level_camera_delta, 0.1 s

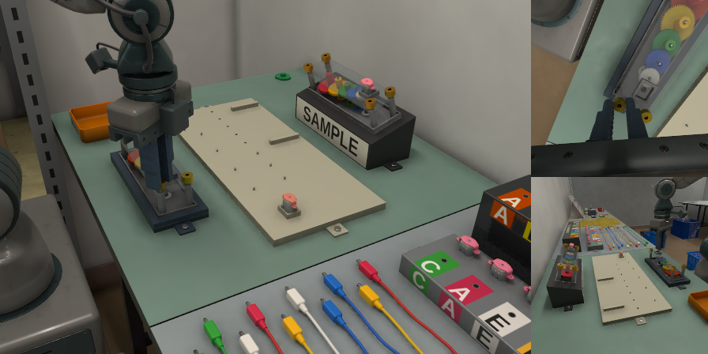R -138 379 608, 0 100 0, 48 0 88, 15. Camera 1275, 1 53 85, 100 -1 0

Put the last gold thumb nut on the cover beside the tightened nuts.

R500501500500562500494
